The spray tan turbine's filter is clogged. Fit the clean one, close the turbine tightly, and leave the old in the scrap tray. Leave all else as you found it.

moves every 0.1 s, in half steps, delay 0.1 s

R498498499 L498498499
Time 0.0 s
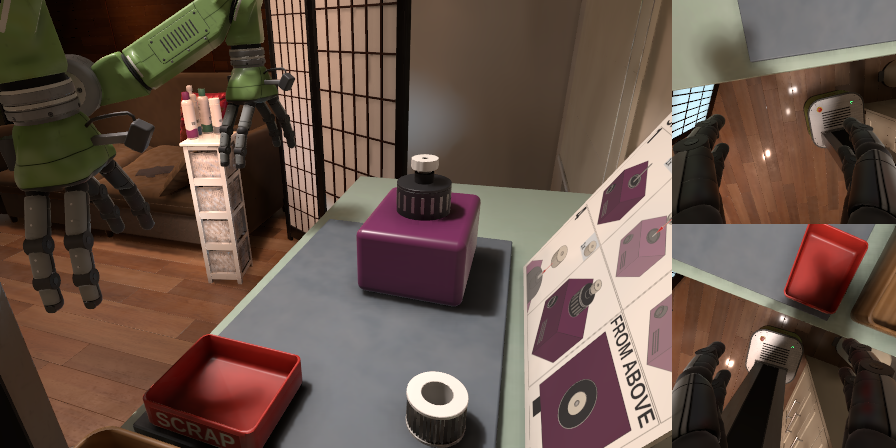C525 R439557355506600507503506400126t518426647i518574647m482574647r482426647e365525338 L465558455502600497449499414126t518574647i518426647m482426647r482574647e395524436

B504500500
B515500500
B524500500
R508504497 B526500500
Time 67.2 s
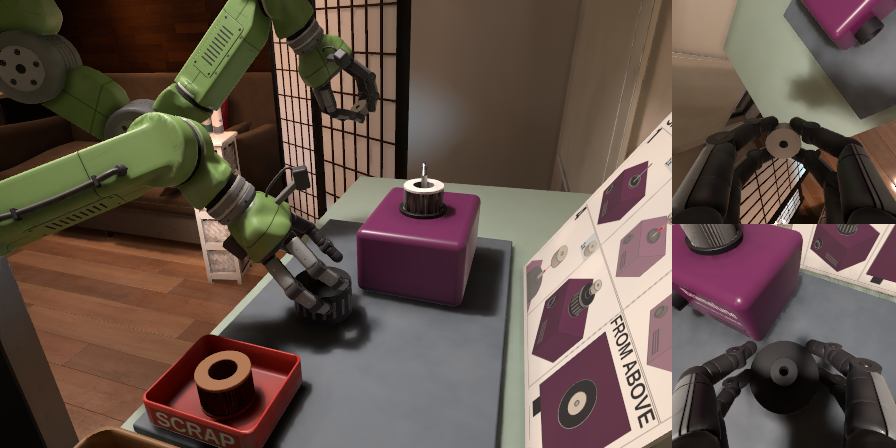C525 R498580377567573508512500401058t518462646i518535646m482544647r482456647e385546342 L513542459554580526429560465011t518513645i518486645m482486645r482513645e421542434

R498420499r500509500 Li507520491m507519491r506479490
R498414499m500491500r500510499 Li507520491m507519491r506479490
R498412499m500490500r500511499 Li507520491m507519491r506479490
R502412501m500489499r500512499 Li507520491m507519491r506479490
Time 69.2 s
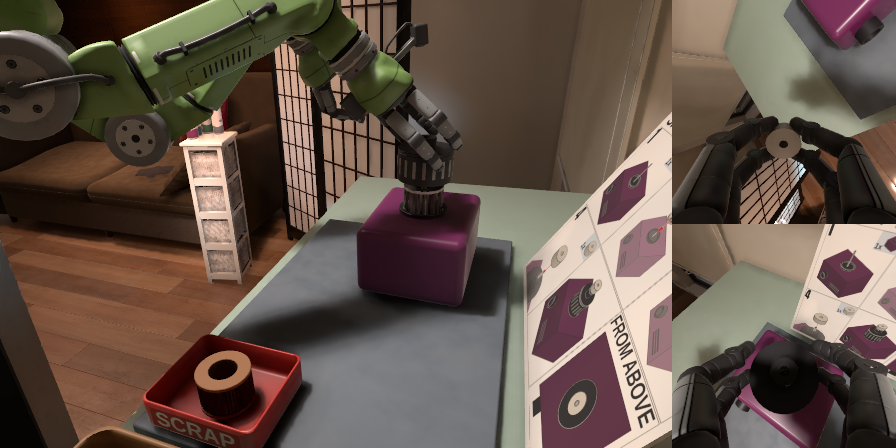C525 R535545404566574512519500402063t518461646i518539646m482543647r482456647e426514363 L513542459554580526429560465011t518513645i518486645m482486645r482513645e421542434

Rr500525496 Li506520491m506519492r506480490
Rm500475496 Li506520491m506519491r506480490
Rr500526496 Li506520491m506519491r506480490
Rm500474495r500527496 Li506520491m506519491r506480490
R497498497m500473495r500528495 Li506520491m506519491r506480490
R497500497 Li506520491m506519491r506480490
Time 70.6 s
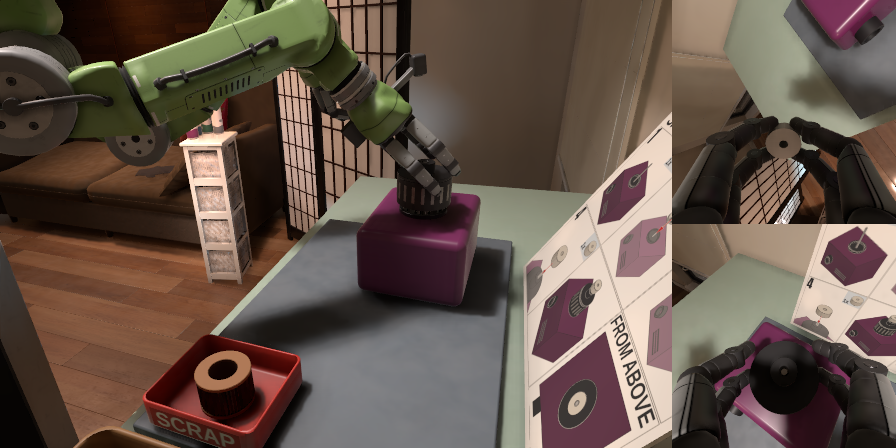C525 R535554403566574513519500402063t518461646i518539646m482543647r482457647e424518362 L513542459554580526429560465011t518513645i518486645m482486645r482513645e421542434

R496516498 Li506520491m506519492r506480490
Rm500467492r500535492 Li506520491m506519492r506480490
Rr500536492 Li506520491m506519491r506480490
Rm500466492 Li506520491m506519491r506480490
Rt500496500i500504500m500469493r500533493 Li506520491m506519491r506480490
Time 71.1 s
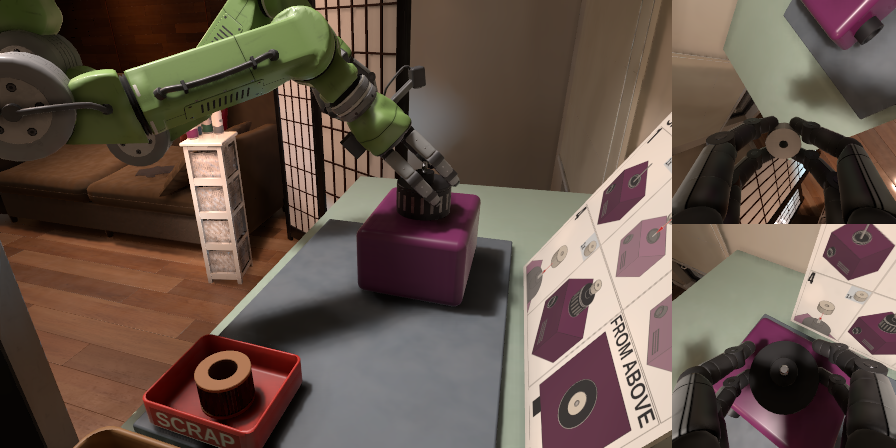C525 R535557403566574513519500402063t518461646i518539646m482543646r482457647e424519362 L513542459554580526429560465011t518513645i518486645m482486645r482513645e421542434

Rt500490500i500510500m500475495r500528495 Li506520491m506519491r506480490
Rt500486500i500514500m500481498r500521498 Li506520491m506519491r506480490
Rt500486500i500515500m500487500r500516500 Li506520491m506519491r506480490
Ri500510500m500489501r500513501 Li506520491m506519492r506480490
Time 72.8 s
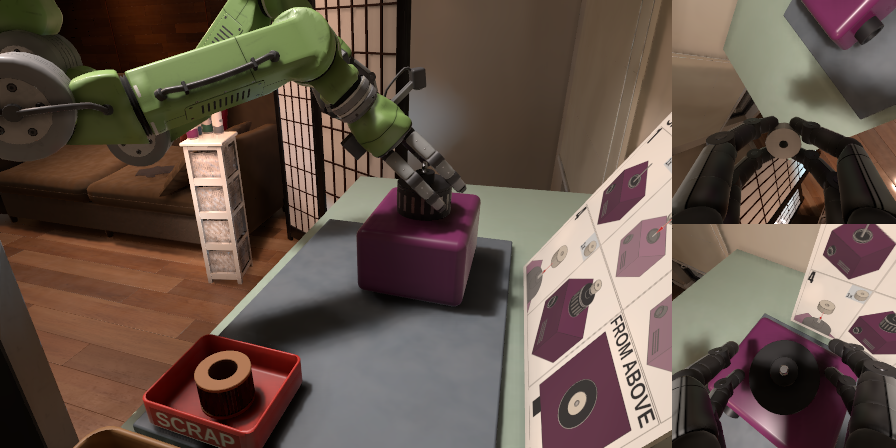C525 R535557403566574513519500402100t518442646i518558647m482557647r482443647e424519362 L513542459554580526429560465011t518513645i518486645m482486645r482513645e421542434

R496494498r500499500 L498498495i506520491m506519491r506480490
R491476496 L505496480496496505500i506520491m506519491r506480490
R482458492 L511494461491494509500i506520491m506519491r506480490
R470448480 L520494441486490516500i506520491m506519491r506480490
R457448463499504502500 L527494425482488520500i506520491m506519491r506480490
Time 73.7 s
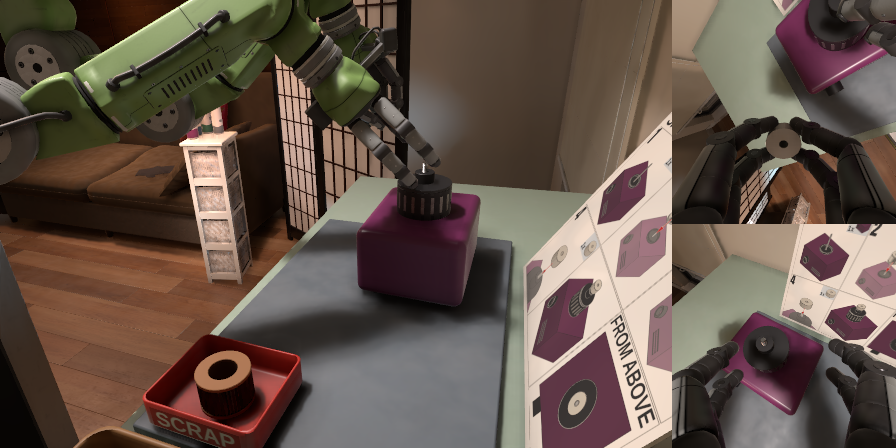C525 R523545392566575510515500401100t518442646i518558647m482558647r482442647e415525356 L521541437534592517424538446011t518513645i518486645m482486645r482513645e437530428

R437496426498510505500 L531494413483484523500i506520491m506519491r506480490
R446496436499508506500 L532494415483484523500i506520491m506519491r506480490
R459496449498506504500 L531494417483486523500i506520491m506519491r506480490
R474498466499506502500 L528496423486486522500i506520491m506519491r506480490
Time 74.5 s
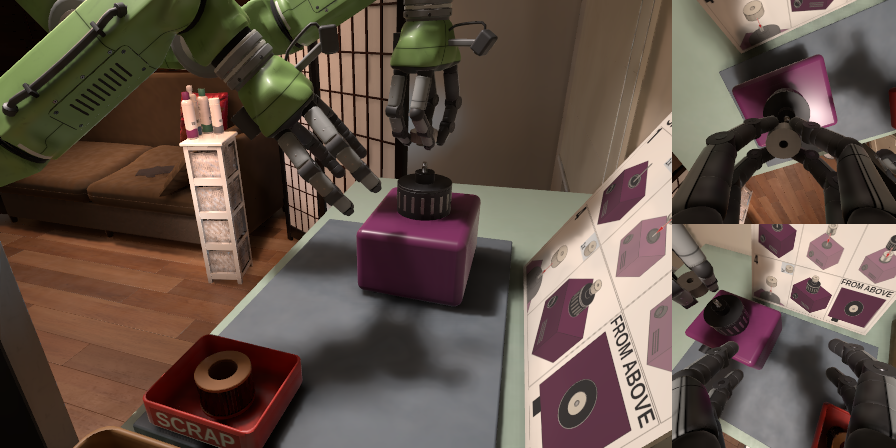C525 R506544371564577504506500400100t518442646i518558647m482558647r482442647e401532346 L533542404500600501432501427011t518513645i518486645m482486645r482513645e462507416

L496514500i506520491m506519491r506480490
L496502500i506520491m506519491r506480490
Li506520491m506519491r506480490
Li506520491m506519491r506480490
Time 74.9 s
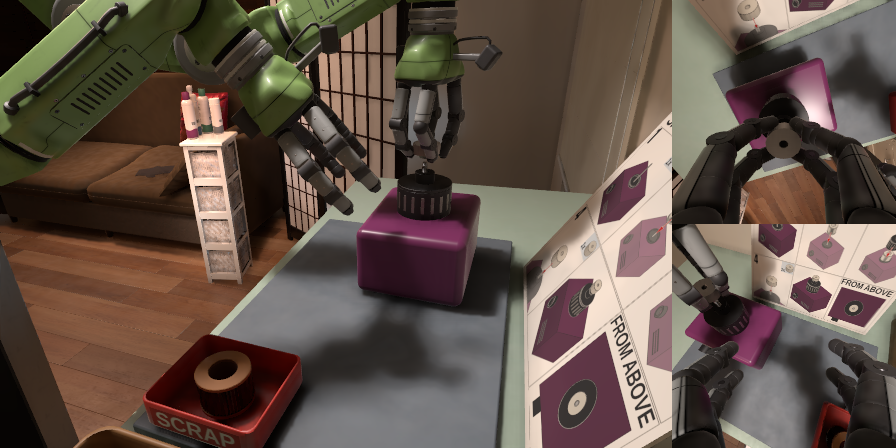C525 R506543371563577504506500400100t518442646i518558647m482558647r482442647e402531347 L533546403499600500432500426011t518513645i518486645m482486645r482513645e462510416

Li506520491m506519491r506480490
Li506520491m506519491r506480490
R496500498 Li506520491m506519492r506480491
Li506520491m506519492r506480491
Li506520491m506519491r506480490
Li506520491m506519491r506480490
Li506520491m506519491r506480490
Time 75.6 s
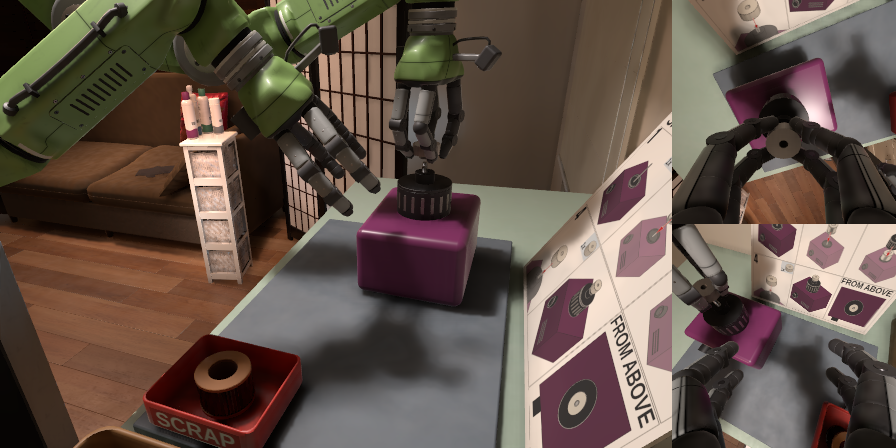C525 R506544371563577504506500400100t518442646i518558647m482558647r482442647e401532346 L533546403500600500432500426011t518513645i518486645m482486645r482513645e462510416

Li506520491m506519491r506480490
Li506520491m506519491r506480490
R498498499 L494498499i506520491m506519491r506480490
L494500499i506520491m506519491r506480490
L494504499i506520491m506519491r506480490
L496506500i506520491m506519491r506480490
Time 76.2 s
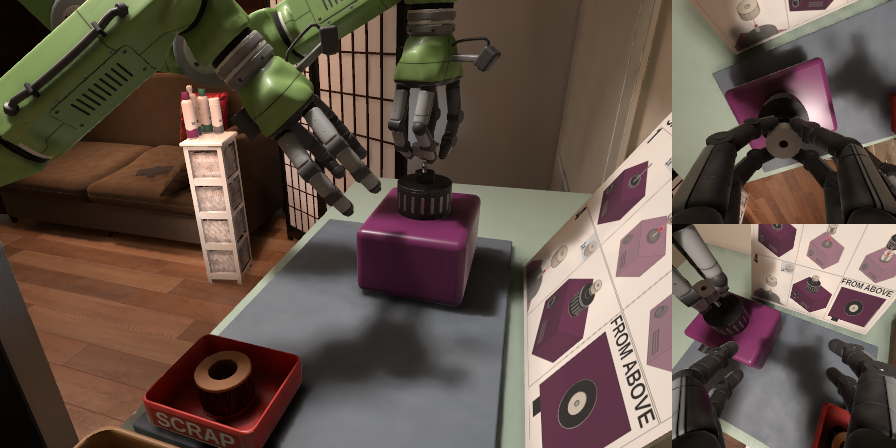C525 R506544371563577504506500400100t518442646i518558647m482558647r482442647e402531346 L533546403500600500432500426011t518513645i518486645m482486645r482513645e462510416

L496508498i506520491m506519491r506480490
L496508498i506520491m506519491r506480490
L496508498i506520491m506519491r506480490
L496504500i506520491m506519491r506480490
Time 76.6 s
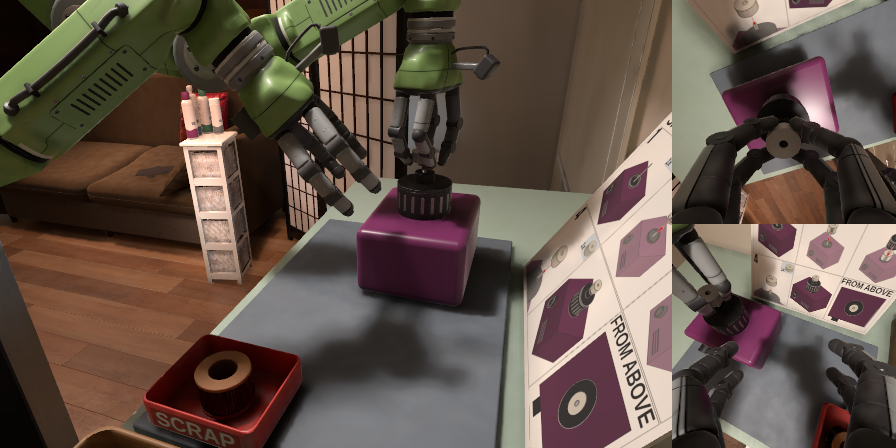C525 R506544371563577504506500400100t518442646i518558647m482558647r482442647e402531346 L533549403500600500432500426011t518513645i518486645m482486645r482513645e461512416

L496502500i506520491m506519491r506480490
Li506520491m506519491r506480490
Li506520491m506519491r506480490
Li506520491m506519491r506480490
Li506520491m506519492r506480490
L496500498i506520491m506519492r506480490
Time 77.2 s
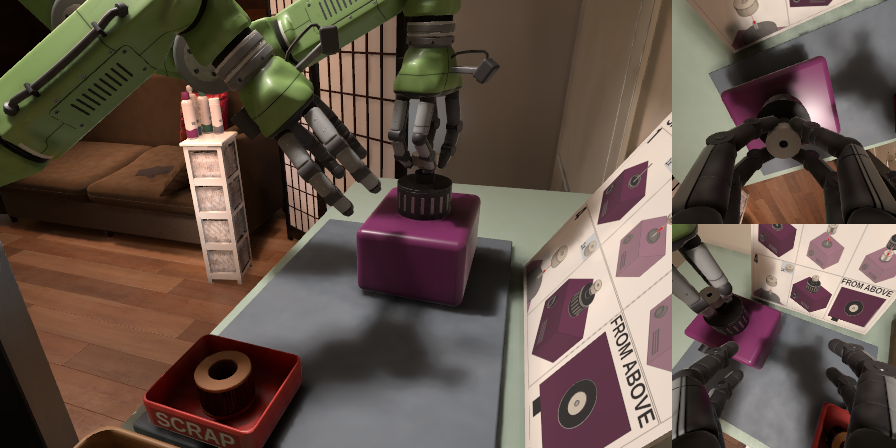C525 R506544371563577504506500400100t518442646i518558647m482558647r482442647e402531346 L533550403500600500432500426011t518513645i518486645m482486645r482513645e461513416

L496502498i506520491m506519491r506480490
L496502498i506520491m506519491r506480490
L496500498500526500500i506520491m506519491r506480490
L496500498500574500500i506520491m506519491r506480490
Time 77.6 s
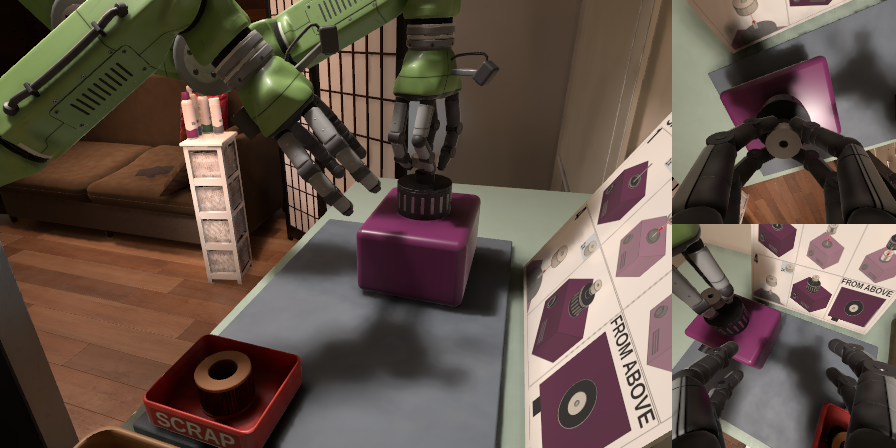C525 R506544371563577504506500400100t518442646i518558647m482558647r482442647e402531346 L533550403500600500430500428011t518513645i518486645m482486645r482513645e461513416

L496500498500604500500i506520491m506519491r506480490
L496500498500614500500i506520491m506519492r506480491
L496500498500616500500i506520491m506519492r506480491
L496500498500614500500i506520491m506519492r506480490
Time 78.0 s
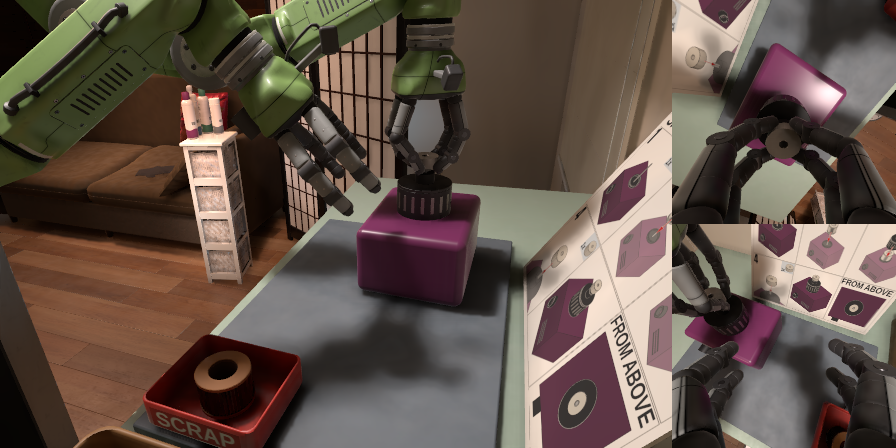C525 R506544371563577504506500400100t518442646i518558647m482558647r482442647e402531346 L533550403500600500400500497011t518513645i518486645m482486645r482513645e461511416

L496500498500616500500i506520491m506519491r506480490
L496500498500616500500i506520491m506519491r506480490
L496500498500614500500i506520491m506519491r506480490
L496500498500614500500i506520491m506519492r506480491
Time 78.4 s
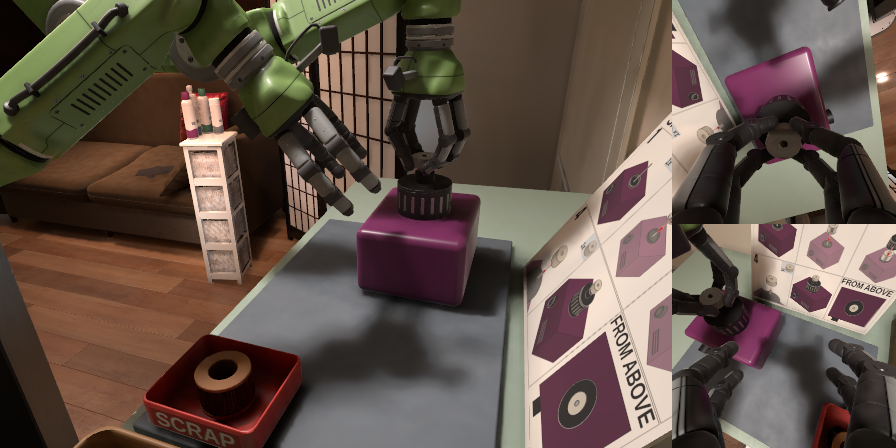C525 R506544371563577504506500400100t518442646i518558647m482558647r482442647e402531346 L533550403500600500434500575011t518513645i518486645m482486645r482513645e460509416

L496500498500616500500i506520491m506519492r506480490
L496500498500616500500i506520491m506519492r506480490
L496500498500616500500i506520491m506519492r506480491
L495500498500614500500i506520491m506519492r506480491
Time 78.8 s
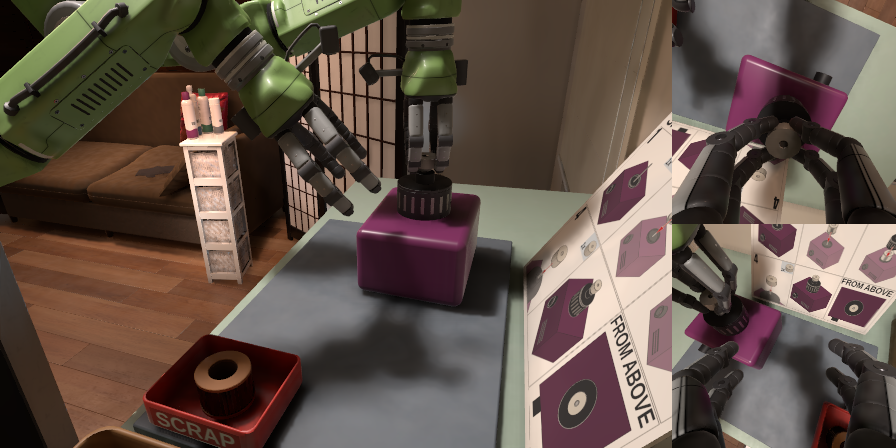C525 R506544371563577504506500400100t518442646i518558647m482558647r482442647e402531346 L533550403500600500516500599011t518513645i518486645m482486645r482513645e459505417

L495500498500614500500i506520491m506519491r506480490
L495500498500616500500i506520491m506519491r506480490
Re503502499 L495500498502614501500i506520491m506519492r506480490e498468499
L495500498502614501500i506520491m506518492r506480490e503480499
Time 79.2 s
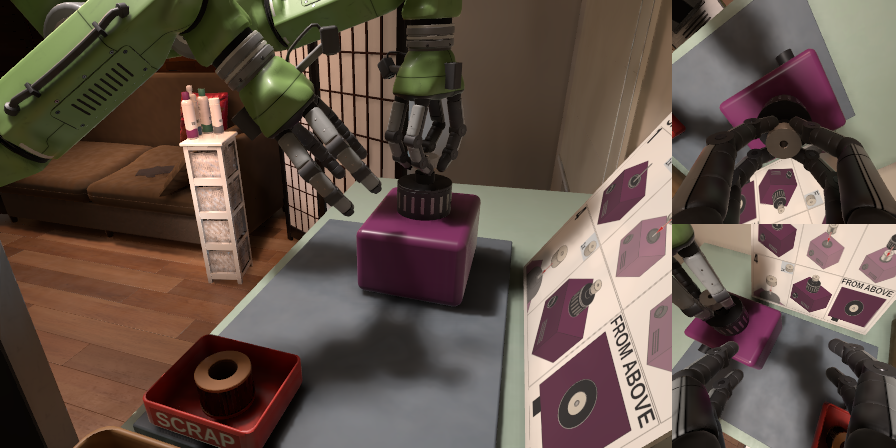C525 R506544371563577504506500400100t518442646i518558647m482558647r482442647e402531346 L533550403500600500586500551011t518513645i518486645m482486645r482513645e458501417

L495500498500616500500i506519491m506518492r506479490
L495500498500616500500i506520491m506518492r506480491e500498500
L496500498500614500500i506519491m506518492r506480491e501504498
Re501494498 L496500498500614500500i506520491m506518492r506480491e504506500
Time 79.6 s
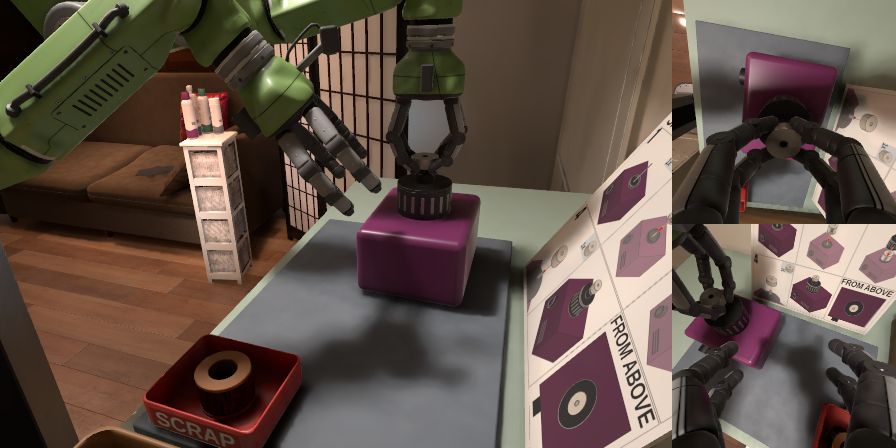C525 R506544371563577504506500400100t518442646i518558647m482558647r482442647e402532347 L533551403500600500594500466011t518513645i518486645m482486645r482513645e457498417

L496500500500614500500i506520491m506519492r506480491
L496500500500616500500i506520491m506519492r506480491e501500498
L496500500500616500500i506520491m506518492r506480491
Re504500500 L496500498500614500500i506520491m506518492r506480490e503504499
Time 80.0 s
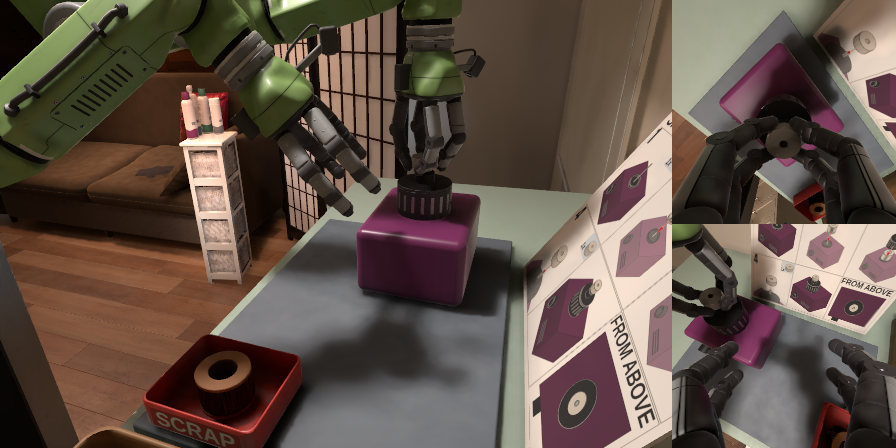C525 R506544371563577504506500400100t518442646i518558647m482558647r482442647e402532347 L533551403500600500534500406011t518513645i518486645m482486645r482513645e457498417

L496500498500614500500i506520491m506518492r506480491
Re503498499 L496500500500616500500i506520491m506519492r506480491e503500499
L496500498500590500500i506520491m506519492r506480491
L496500498500542500500i506520491m506519492r506480491
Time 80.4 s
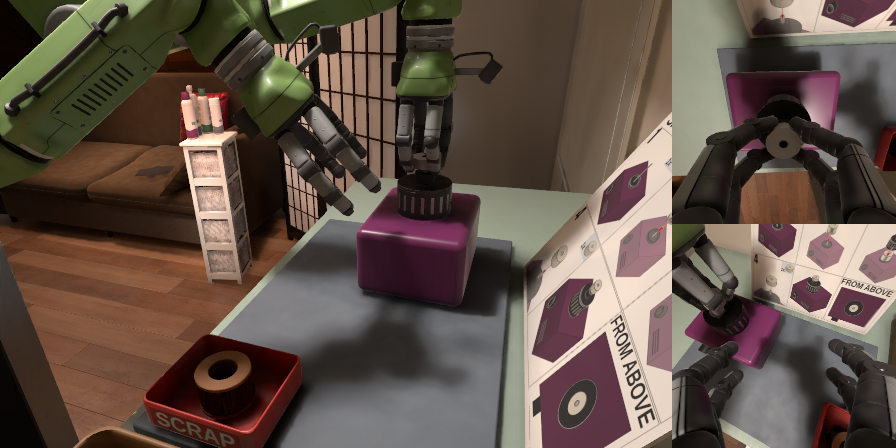C525 R506544371563577504506500400100t518442646i518558647m482558647r482442647e402532347 L533551403500600500451500413011t518513645i518486645m482486645r482513645e457498417

Li506520491m506519492r506480491
Li506520491m506519492r506480491
Li506520491m506519492r506480491
Lt499493497i503510496m503510496r503489496
Lt500501500i500501500m500501500r500499500
Li500499500m500499500r500501500
Lt500502500i500499500m500499500r500502500
Lt500502500i500498500m500498500r500502500
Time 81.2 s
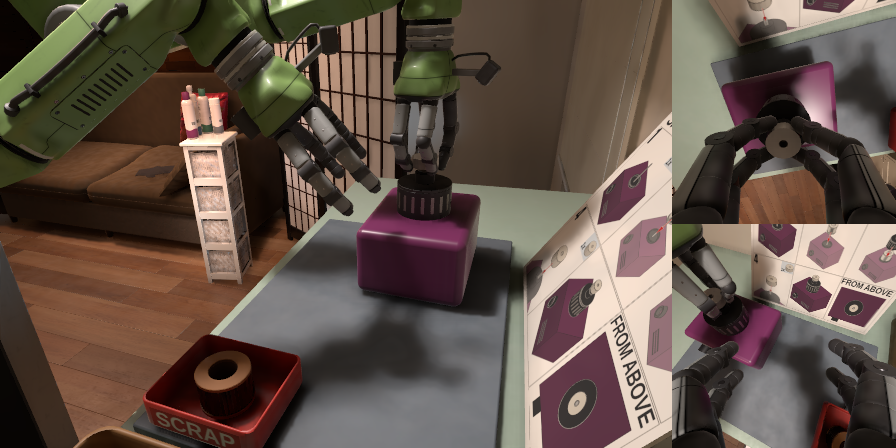C525 R506544371563577504506500400100t518442646i518558647m482558647r482442647e402532347 L533551403500600500442500418014t519515645i518484646m482485645r482514646e457497417

Lt500503500i500498500m500498500r500502500
Lt500508500i500493500m500493500r500508500
Lt500508501i500492501m500491501r500510501
Lt500505501m500493501r500507501
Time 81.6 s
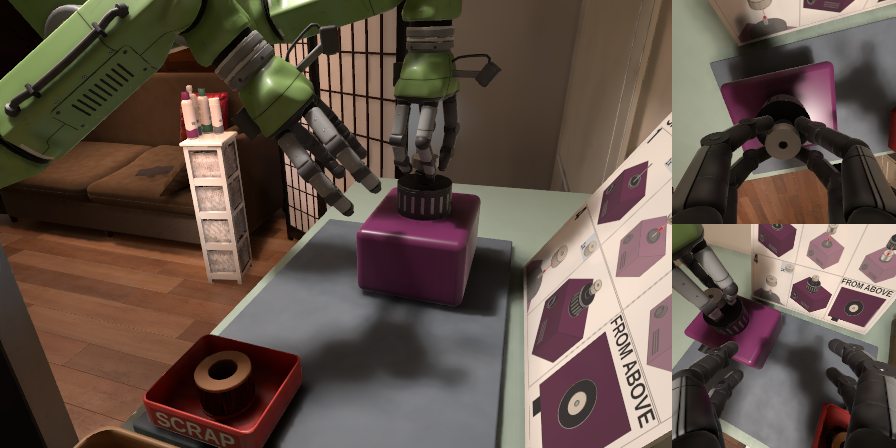C525 R506544371563577504506500400100t518442646i518558647m482558647r482442647e402532347 L533551403500600500443500418025t519521645i518479646m482480645r482520646e457498417

Li500498501m500497501
L496496500500474500500
L497496501500428500500
L497496501500396500500
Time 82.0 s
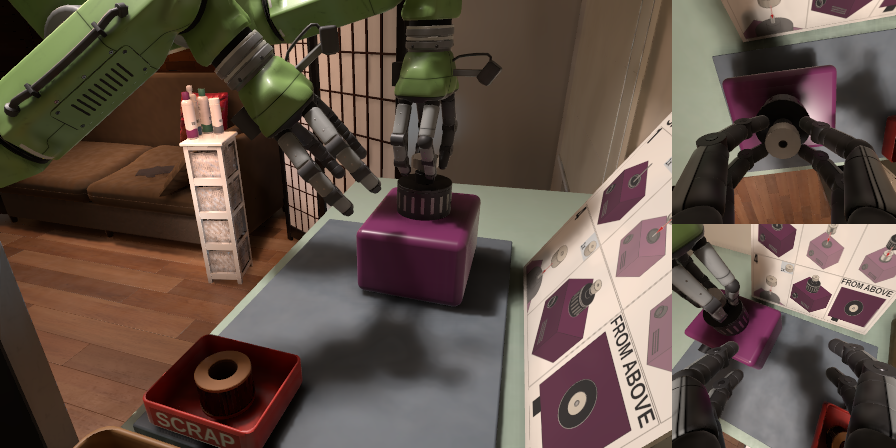C525 R506544371563577504506500400100t518442646i518558647m482558647r482442647e402532347 L533551403500600500456500410032t519524646i518476647m482475646r482524647e457498417

L496496500500386500500
L496496498500384500500
L498496499502384501500
L496496498502386501500
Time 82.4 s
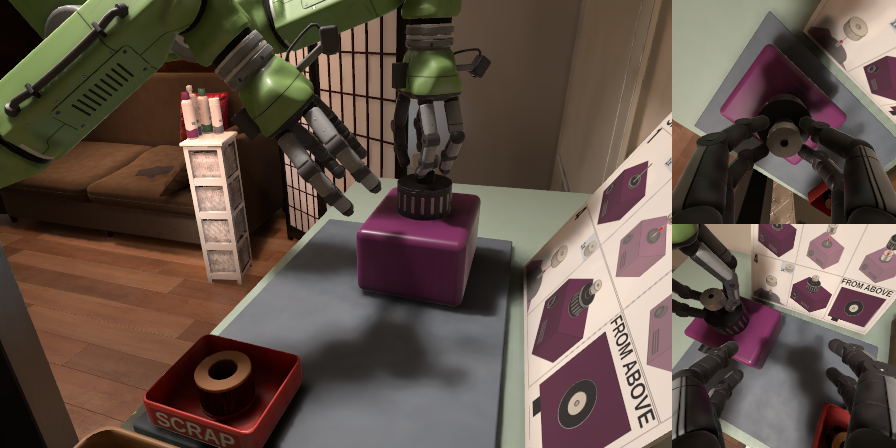C525 R506544371563577504506500400100t518442646i518558647m482558647r482442647e402532347 L533550403500600500540500408032t519524646i518476647m482475646r482524647e458502417

L496498498501386498500
L496498498501386498500
L496498500500386500500
L498498499500386500500
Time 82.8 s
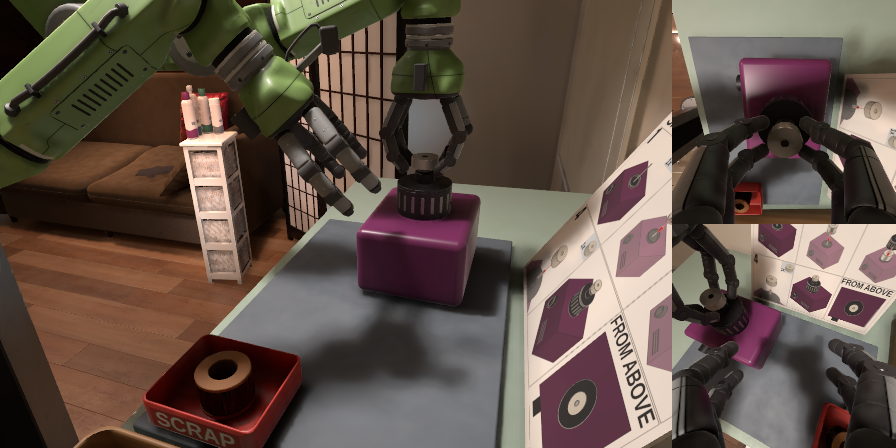C525 R506544371563577504506500400100t518442646i518558647m482558647r482442647e402532347 L533550403500600500596500472032t519524646i518476647m482475646r482524647e459507416

L498498499500384500500
L496498498500384500500
L496498500500386500500
L496498500500386500500e503502497
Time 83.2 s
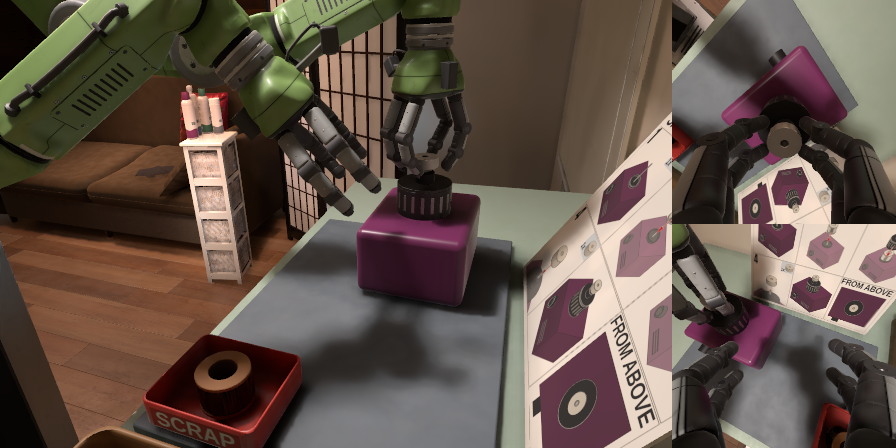C525 R506544371563577504506500400100t518442646i518558647m482558647r482442647e402532347 L533550403500600500583500556032t519524646i518476647m482475646r482524647e460511416

L498498499500386500500
L496496498500386500500e506498501
L496498500500386500500
L496498500500384500500
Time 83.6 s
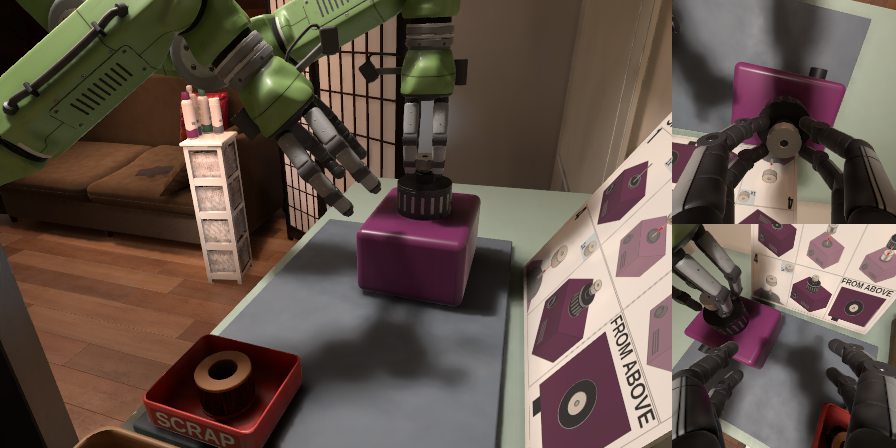C525 R506544371563577504506500400100t518442646i518558647m482558647r482442647e401531346 L533550403500600500510500600032t519524646i518476647m482475646r482524647e460511416

L496498498500384500500
L498498499500386500500
L496498498500386500500
L496496500500386500500
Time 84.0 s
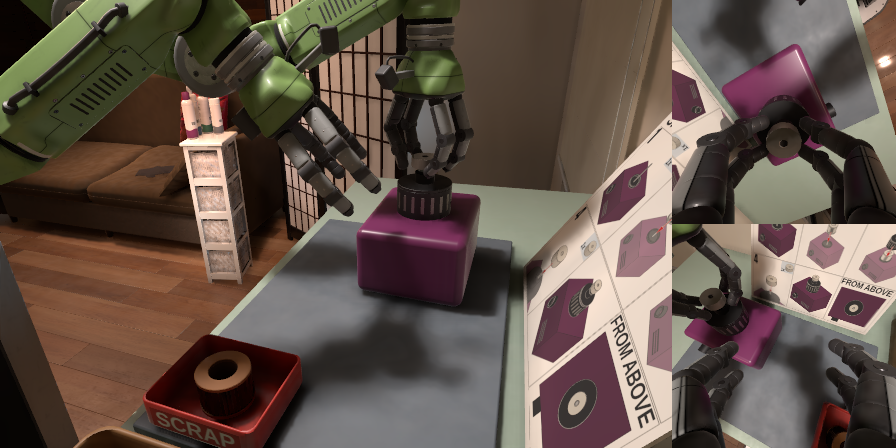C525 R506544371563577504506500400100t518442646i518558647m482558647r482442647e401531346 L533550403500600500429500571032t519524646i518476647m482475646r482524647e461514416

L496496500500386500500
L496496500500386500500
L496498500500384500500
L496498498500384500500
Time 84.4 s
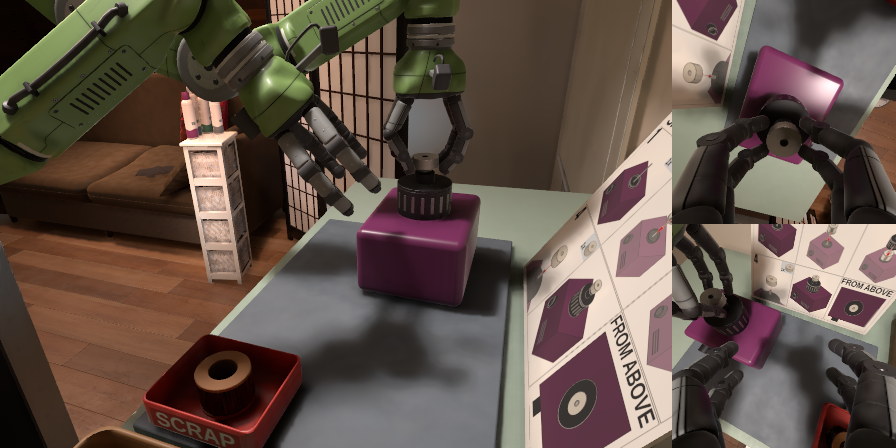C525 R506544371563577504506500400100t518442646i518558647m482558647r482442647e401531346 L533550403500600500400500491032t519524646i518476647m482475646r482524647e462515416

L496496498501386498500
L494496499501412498500
L494496499500458500500
hold
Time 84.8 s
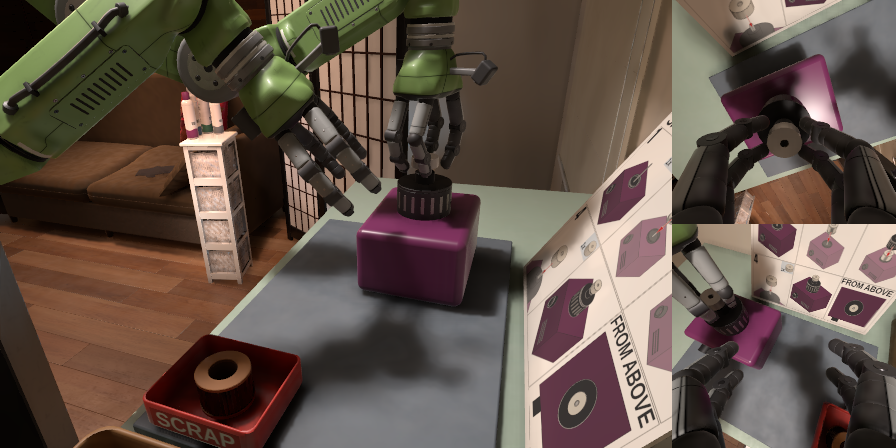C525 R506544371563577504506500400100t518442646i518558647m482558647r482442647e401531346 L533550403500600500431500427032t519524646i518476647m482475646r482524647e462516416

hold
hold
Lt500496501i500505500m500505500r500495500
hold
Lt500495500i500506500m500505500r500495500
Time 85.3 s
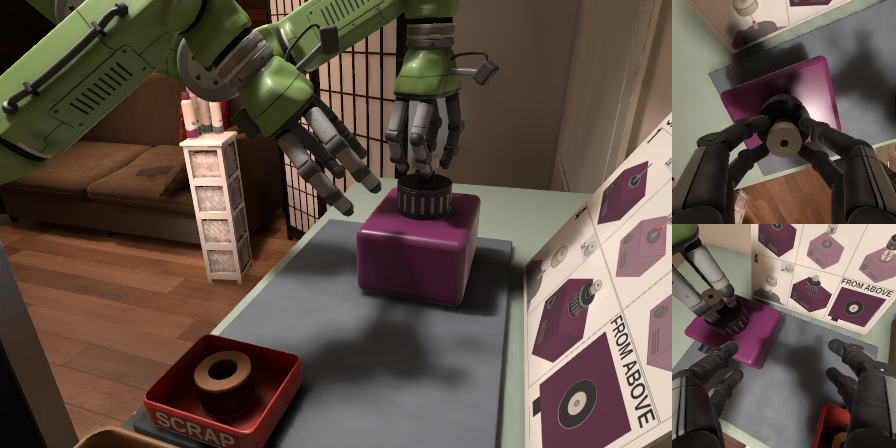C525 R506544371563577504506500400100t518442646i518558647m482558647r482442647e401531346 L533550403500600500432500427030t519523646i518477647m482476647r482524647e462515416

Lt500494500i500506500m500505500r500495500
Lt500494500i500506500m500505500r500495500
Lt500495500i500506500m500505500r500495500
Lt500500499i500501500m500505500r500498500
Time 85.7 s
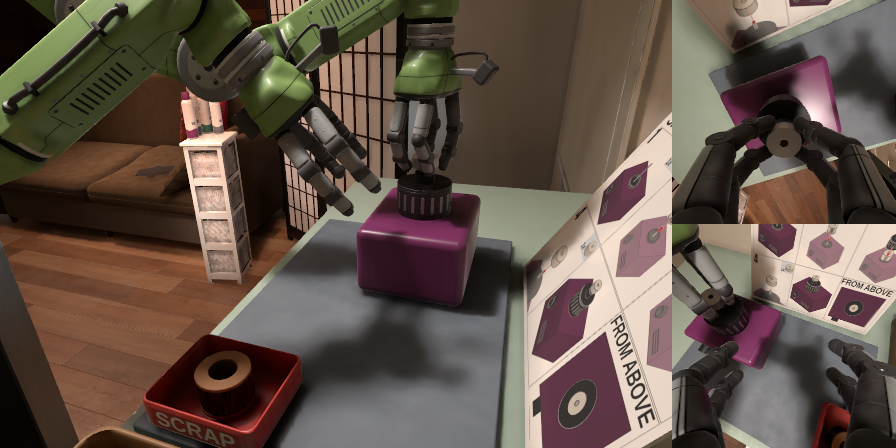C525 R506544371563577504506500400100t518442646i518558647m482558647r482442647e401531346 L533550403500600500432500427017t519516647i518483647m482482647r482517647e462515416

L496498500t500497499i500504498m500502499r500498499
Lt500491497i500513495m500510496r500488496
Lt500485495i500520492m500516493r500481492
L496498500500526500500i500519492m500516493
L496496500500572500500
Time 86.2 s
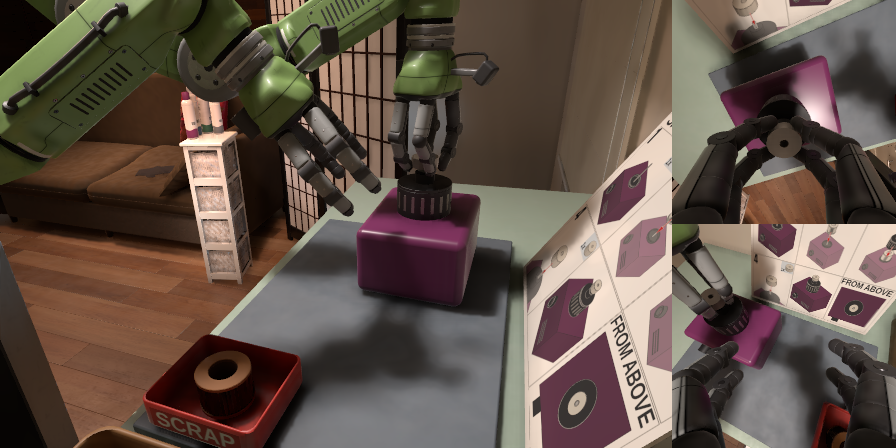C525 R506544371563577504506500400100t518442646i518558647m482558647r482442647e401531346 L533550403500600500432500427012t519514647i518485647m482486646r482515647e462515416

L496496500500604500500t499489495i500519492
L496496500500614500500t499488495i500520491m500516493r500481492
L496496500500616500500t499487494i500522490m500518492r500479491
L496496500500614500500t499485493i500525488m500521490r500477489
